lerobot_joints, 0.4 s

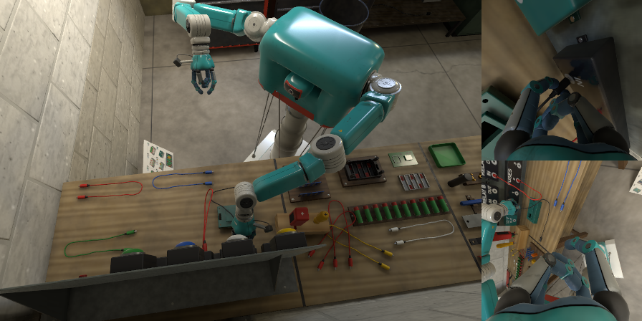R joints 51 81 -17 133 -84 75 44, 399 -242 1129, 46 44 -78, -78 -22 -58, 0, tips 0 22 80, 15 0 123, 0 -7 98, -15 0 123. L joints 94 18 -106 36 -98 64 107, 708 198 930, 46 35 -82, 35 77 53, 0, tips 0 -22 80, 15 0 124, 0 8 98, -6 0 120. Torso joints 443. Base. Camera 797 249 1860, -33 -26 -91, -64 77 1
{"right_j1.pos": 50.9, "right_j2.pos": 81.3, "right_j3.pos": -16.8, "right_j4.pos": 132.6, "right_j5.pos": -83.7, "right_j6.pos": 75.2, "right_j7.pos": 44.5, "right_grip.pos": 0, "right_thumb_x.pos": 0.0, "right_thumb_y.pos": 22.2, "right_thumb_z.pos": 80.0, "right_index_x.pos": 15.2, "right_index_y.pos": 0.0, "right_index_z.pos": 122.8, "right_middle_x.pos": 0.0, "right_middle_y.pos": -7.3, "right_middle_z.pos": 98.3, "right_ring_x.pos": -14.8, "right_ring_y.pos": 0.0, "right_ring_z.pos": 123.0, "left_j1.pos": 93.6, "left_j2.pos": 17.8, "left_j3.pos": -106.2, "left_j4.pos": 36.3, "left_j5.pos": -97.8, "left_j6.pos": 64.0, "left_j7.pos": 106.8, "left_grip.pos": 0, "left_thumb_x.pos": 0.0, "left_thumb_y.pos": -22.0, "left_thumb_z.pos": 79.8, "left_index_x.pos": 15.1, "left_index_y.pos": 0.0, "left_index_z.pos": 124.5, "left_middle_x.pos": 0.0, "left_middle_y.pos": 7.7, "left_middle_z.pos": 97.6, "left_ring_x.pos": -5.6, "left_ring_y.pos": 0.0, "left_ring_z.pos": 119.9, "t1.pos": 442.6, "forward.pos": 0.0, "left.pos": 0.0, "turn_left.pos": 0.0}

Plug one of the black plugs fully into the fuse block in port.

{"right_j1.pos": 50.9, "right_j2.pos": 81.2, "right_j3.pos": -16.9, "right_j4.pos": 132.6, "right_j5.pos": -83.7, "right_j6.pos": 75.2, "right_j7.pos": 44.5, "right_grip.pos": 0, "right_thumb_x.pos": 0.0, "right_thumb_y.pos": 23.6, "right_thumb_z.pos": 85.4, "right_index_x.pos": 15.3, "right_index_y.pos": 0.0, "right_index_z.pos": 122.4, "right_middle_x.pos": 0.0, "right_middle_y.pos": -17.3, "right_middle_z.pos": 87.3, "right_ring_x.pos": -14.7, "right_ring_y.pos": 0.0, "right_ring_z.pos": 123.0, "left_j1.pos": 93.5, "left_j2.pos": 18.0, "left_j3.pos": -106.2, "left_j4.pos": 36.3, "left_j5.pos": -97.9, "left_j6.pos": 63.8, "left_j7.pos": 106.4, "left_grip.pos": 0, "left_thumb_x.pos": 0.0, "left_thumb_y.pos": -23.4, "left_thumb_z.pos": 85.1, "left_index_x.pos": 24.1, "left_index_y.pos": 0.0, "left_index_z.pos": 123.5, "left_middle_x.pos": 0.0, "left_middle_y.pos": 16.4, "left_middle_z.pos": 87.2, "left_ring_x.pos": -14.6, "left_ring_y.pos": 0.0, "left_ring_z.pos": 119.9, "t1.pos": 442.6, "forward.pos": 0.0, "left.pos": 0.0, "turn_left.pos": 0.0}
